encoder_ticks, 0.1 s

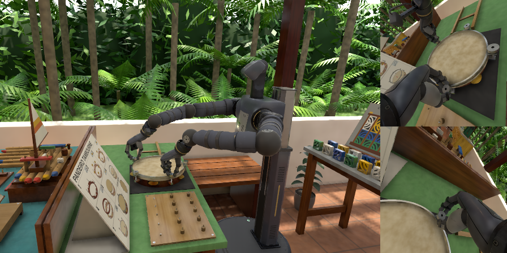R joints 85 -3 -88 48 51 -73 68, 713 35 69, 0 1 -100, 98 -20 0, 17, tips 14 30 124, 23 62 125, 6 62 125, -10 40 58, -21 41 53. L joints 94 65 -101 107 88 -46 3, 538 243 71, -1 0 -100, -76 65 0, 16, tips 15 -31 124, 25 -62 126, 6 -61 125, -10 -40 59, -21 -40 53. Torso joints 605. Base. Camera 652 1300 581, -17 -95 -26, -99 17 4
3021,2017,1051,2598,2631,1221,2825,17,14,30,124,23,62,125,6,62,125,-10,40,58,-21,41,53,3120,2784,901,3268,3053,1523,2079,16,15,-31,124,25,-62,126,6,-61,125,-10,-40,59,-21,-40,53,605,0,0,2048

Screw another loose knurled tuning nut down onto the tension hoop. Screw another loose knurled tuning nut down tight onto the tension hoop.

3024,1955,1049,2511,2610,1158,2913,3,17,47,119,22,56,123,5,56,122,-10,41,57,-21,41,51,3082,2760,949,3177,3266,1467,1710,1,16,-45,119,22,-52,122,6,-55,122,-10,-41,58,-21,-41,51,605,0,0,2048
